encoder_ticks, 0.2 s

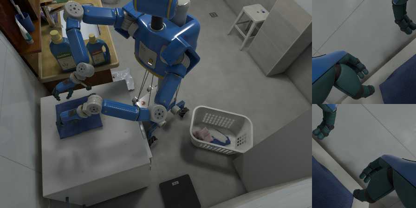R joints 107 48 -106 104 -134 74 -69, 676 -105 971, 36 -11 -93, 88 -29 38, 30, tips 16 24 124, 21 69 126, 4 69 125. L joints 57 32 -32 85 40 -58 20, 743 51 969, 34 -17 -93, -83 41 -38, 30, tips 15 -24 124, 21 -70 125, 4 -70 125. Torso joints 527. Base. Camera 738 655 1909, -38 -34 -86, -72 70 4
3262,2591,846,3226,521,2889,1268,30,16,24,124,21,69,126,4,69,125,2695,2411,1686,3013,2505,1387,2272,30,15,-24,124,21,-70,125,4,-70,125,527,0,0,2048

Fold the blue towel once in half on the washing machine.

3300,2601,878,3289,599,2938,1264,30,15,24,124,21,69,126,4,69,125,2686,2475,1701,3118,2557,1294,2297,30,15,-25,124,21,-70,125,4,-70,125,529,0,0,2048
